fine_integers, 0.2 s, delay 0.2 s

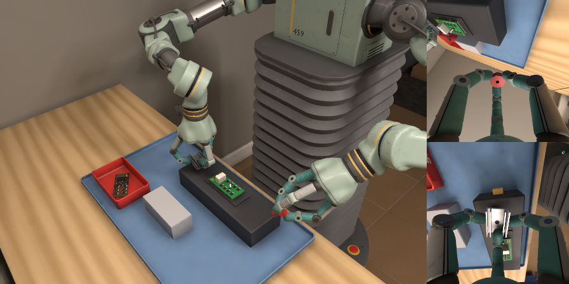R 473 -30 85, 1 0 -100, -80 59 0, 28, tips 0 -29 133, 19 16 133, -11 7 128. L 476 261 154, 64 -45 -62, -19 68 -70, 21, tips 0 17 146, 16 -9 146, -16 -12 146. Base. Camera 882 572 725, -47 -62 -62, -77 63 -4
47265,-2999,8450,-14131,27989,-6,2842,0,-2889,13315,1928,1556,13320,-1120,653,12783,47622,26079,15402,-5873,23342,-8861,2112,0,1722,14603,1609,-914,14605,-1599,-1193,14645,0,0,0

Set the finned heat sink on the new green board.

47163,4745,10353,-14434,27857,9,1371,0,-2189,12915,1328,256,12720,-1066,650,12753,47616,26093,15401,-5875,23340,-8864,619,100,1022,14303,309,-534,14018,-83,-329,13844,5,-11,-2
